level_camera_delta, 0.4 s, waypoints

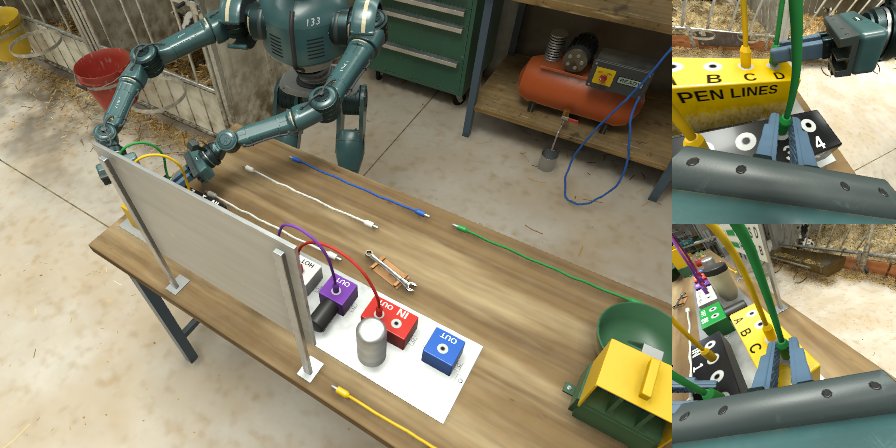R -631 950 940, 44 38 -81, -88 -1 -48, 14. L -539 986 1015, -82 39 -43, -46 0 89, 14. Base. Camera 1889, -5 76 65, 100 6 0

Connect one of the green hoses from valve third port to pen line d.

R499536500505499501486 L500529494502499497486 B500500500
